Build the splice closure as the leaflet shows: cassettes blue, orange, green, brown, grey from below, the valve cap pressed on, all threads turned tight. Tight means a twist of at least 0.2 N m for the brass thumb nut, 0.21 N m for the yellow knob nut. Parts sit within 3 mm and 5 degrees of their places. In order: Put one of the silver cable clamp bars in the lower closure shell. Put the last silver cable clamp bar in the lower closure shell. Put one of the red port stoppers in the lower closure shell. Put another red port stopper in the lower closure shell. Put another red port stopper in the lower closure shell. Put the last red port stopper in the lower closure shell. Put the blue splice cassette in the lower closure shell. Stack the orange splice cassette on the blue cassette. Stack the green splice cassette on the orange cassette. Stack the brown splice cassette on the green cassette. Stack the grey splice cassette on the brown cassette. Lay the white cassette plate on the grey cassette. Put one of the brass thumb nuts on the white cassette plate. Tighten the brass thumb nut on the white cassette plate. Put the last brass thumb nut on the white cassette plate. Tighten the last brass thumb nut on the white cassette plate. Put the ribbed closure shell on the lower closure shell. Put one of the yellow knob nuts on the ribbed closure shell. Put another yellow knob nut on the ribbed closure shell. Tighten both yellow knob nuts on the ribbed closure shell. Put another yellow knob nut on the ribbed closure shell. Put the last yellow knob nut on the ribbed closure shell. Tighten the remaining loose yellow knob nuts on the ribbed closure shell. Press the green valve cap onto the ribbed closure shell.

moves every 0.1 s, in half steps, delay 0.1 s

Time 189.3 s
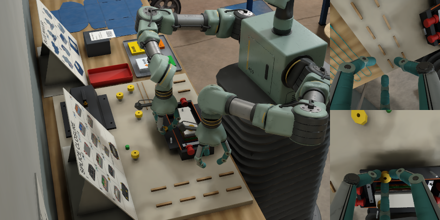C539 R496801599499600500514500599019t500483645i515509646m485508646e481729667 L528784535500600500475500597044t500530647i526485647m474485647e588718498

R565482616501378497500
R562484613501382497500i489494494m511496495
R552486595502402499500
R539488572502426499500
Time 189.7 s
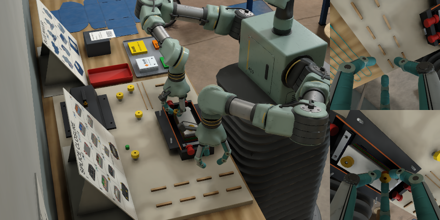C539 R506798618500600500445500584019t500483645i515509646m485509646e481723682 L528784535500600500475500597044t500530647i526485647m474485647e588718498

R523492541502458499500
R512496519501480497500
R504498505
hold
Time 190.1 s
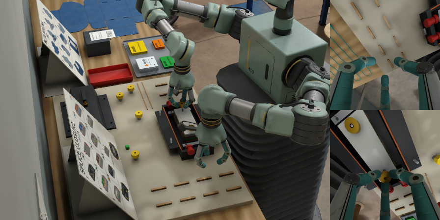C539 R509797624500600500430500571019t500483645i516509646m485509646e482722686 L528784535500600500475500597044t500530647i526485647m474485647e588718498

hold
R503508501
R504516501498492501500
R504516501498454501500
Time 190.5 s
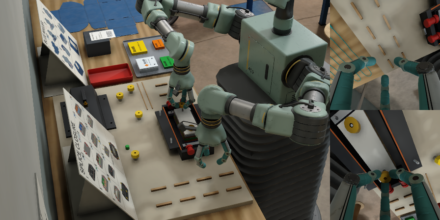C539 R509798624500600500430500571019t500483645i516509646m485509646e482722686 L528784536500600500475500597044t500530647i526485647m474485647e588718499

R503510501500410500500
R503502501500378500500
R503500501500368500500
R501498502498364501500
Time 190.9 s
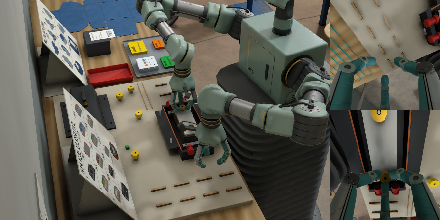C539 R510800623500600500403500525019t500483645i516509646m485509646e482722685 L528784535500600500475500597044t500530647i526485647m474485647e588718499

R499500503500364500500
R496500501500364500500
R497500499500366500500
R499498498498366501500
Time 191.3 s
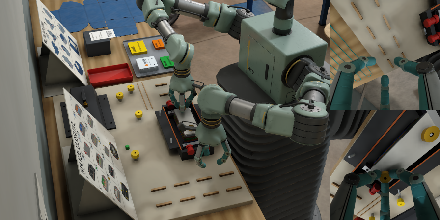C539 R509801623500600500423501436019t500482646i516508646m486509646e483717684 L528784535500600500475500597044t500530647i526485647m474485647e588718498

R501498497498372501500
R502502499500412500500
R502506499500464500500
R501506502500536500500
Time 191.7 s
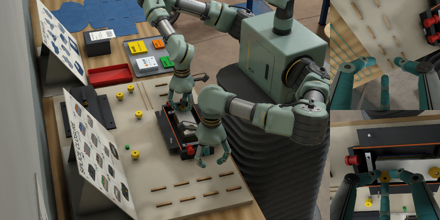C539 R509801623500600500471500404019t500482646i516508646m486508646e484715683 L528784536500600500475500597044t500530647i526485647m474485647e588718499

R501502502499590503500
R501498502501626502500e494518502
R503500501500638500500i487496494m509496495
R501500502500640500500
